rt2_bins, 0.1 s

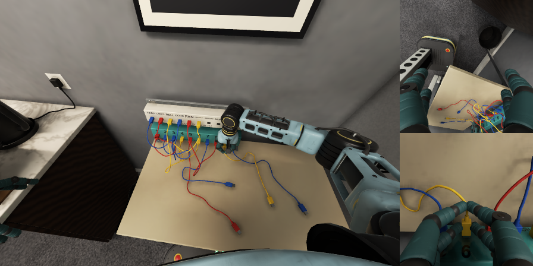R 493 -193 860, 6 -2 -100, 26 97 0, 0, tips 19 -5 131, 19 6 132, -19 13 130, -19 -13 130. L 302 440 1021, 5 -26 -96, 99 16 1, 112, tips 19 66 131, 19 -66 131, -19 -66 131, -19 66 131. Base. Camera 126 -11 1446, 63 -11 -77, -17 -99 0

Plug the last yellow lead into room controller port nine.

0 130 128 128 128 128 128 255 128 128 128 128 128 128 128 128 128 128 128 128 128 128 128 128 128 128 0 128 128 128 128 128 128 128 128 128 128 128 128 128 128 128
